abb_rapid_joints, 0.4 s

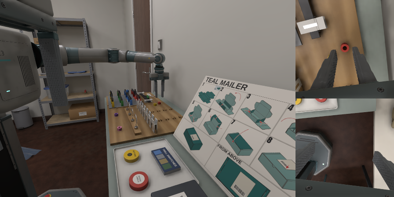R joints -16 129 19 120 123 -72 37, 457 -393 277, 0 0 -100, 0 -100 0, 128. L joints 90 40 -95 64 -88 85 -57, 745 384 76, 0 0 -100, 99 16 1, 34. Torso joints 705. Base. Camera 612 -589 352, 5 96 -29, 100 -6 -3
T_ROB_R: MoveAbsJ [-16.2,128.5,19.5,120.4,122.5,-71.7,37.2], vmax, fine, tool0;
T_ROB_R: g_MoveTo 128.0;
T_ROB_L: MoveAbsJ [89.5,40.0,-94.9,64.0,-88.5,84.9,-56.9], vmax, fine, tool0;
T_ROB_L: g_MoveTo 34.3;
Set_torso [704.6];
Set_base [0.0,0.0,0.0];

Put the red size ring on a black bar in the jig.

T_ROB_R: MoveAbsJ [-16.2,128.6,19.5,120.3,122.5,-71.6,37.2], vmax, fine, tool0;
T_ROB_L: MoveAbsJ [87.2,39.5,-95.1,63.1,-89.2,82.6,-57.2], vmax, fine, tool0;
Set_base [0.0,-0.1,0.0];
